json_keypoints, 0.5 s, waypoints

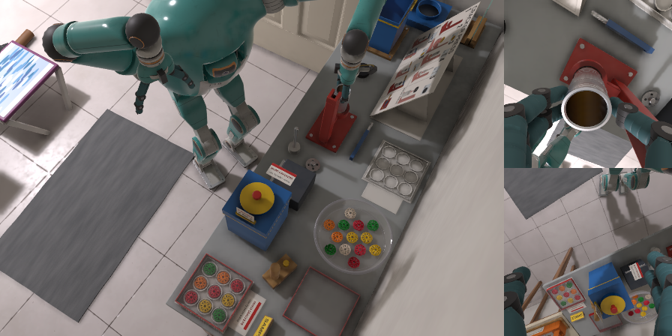R 336 -283 448, 0 0 -100, 0 100 0, 126, tips 0 -75 146, 12 74 147, -12 74 147. L 474 243 186, 0 0 -100, 77 -64 -1, 42, tips 0 29 145, 12 -29 147, -12 -29 147. Base. Camera 1050 -473 1440, -37 23 -90, 57 82 -2
{"right": {"points": [336.2, -283.2, 567.6, 336.2, -356.2, 447.5, 336.3, -210.1, 447.6], "thumb": [0.0, -74.9, 145.6], "index": [11.5, 73.6, 146.7], "middle": [-11.5, 73.6, 146.7]}, "left": {"points": [474.6, 242.2, 305.5, 497.8, 223.1, 185.4, 450.6, 262.6, 185.7], "thumb": [0.0, 29.4, 145.3], "index": [11.5, -29.3, 146.7], "middle": [-11.5, -29.2, 146.7]}, "base": [0.0, 0.0, 0.000]}

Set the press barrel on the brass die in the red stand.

{"left": {"points": [474.8, 242.9, 303.3, 510.6, 240.3, 183.1, 437.9, 246.3, 183.5], "thumb": [0.0, 36.1, 145.4], "index": [11.5, -35.3, 146.7], "middle": [-11.5, -35.3, 146.7]}}
